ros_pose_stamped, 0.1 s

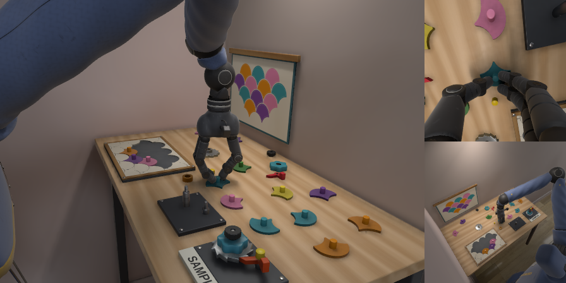R 665 -176 28, 0 1 -100, -93 36 0, 8, tips 0 -16 176, 15 15 178, -15 15 178. Base. Camera 224 -878 395, 49 81 -32, 86 -51 2
pose: {position: {x: 0.6649, y: -0.1762, z: 0.0281}, orientation: {x: -0.567, y: 0.824, z: 0.003, w: 0.003}}
gripper: {position: 0.0083}
thumb: {thumb_x: 0.0000, thumb_y: -0.0157, thumb_z: 0.1762}
index: {index_x: 0.0152, index_y: 0.0150, index_z: 0.1779}
middle: {middle_x: -0.0152, middle_y: 0.0153, middle_z: 0.1776}
base: {forward: 0.0000, left: 0.0000, turn_left: 0.000}

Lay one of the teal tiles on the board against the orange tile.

pose: {position: {x: 0.6648, y: -0.1766, z: 0.0282}, orientation: {x: -0.567, y: 0.824, z: 0.004, w: 0.003}}
gripper: {position: 0.0034}
thumb: {thumb_x: 0.0000, thumb_y: -0.0133, thumb_z: 0.1754}
index: {index_x: 0.0152, index_y: 0.0127, index_z: 0.1770}
middle: {middle_x: -0.0152, middle_y: 0.0136, middle_z: 0.1769}
